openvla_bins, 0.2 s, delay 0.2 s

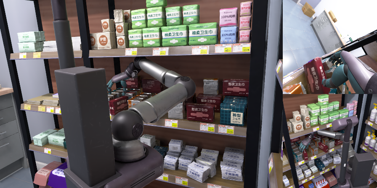R -145 -7 1346, -14 86 50, -99 -12 -8, 65, tips 15 7 124, 21 87 126, 4 87 125, -13 87 121, -28 89 109. Base. Camera 1330, -7 -97 -25

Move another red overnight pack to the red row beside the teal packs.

134 129 128 101 156 146 175 128 128 128 128 128 128 128 128 128 128 128 128 128 128 128 128 128 128
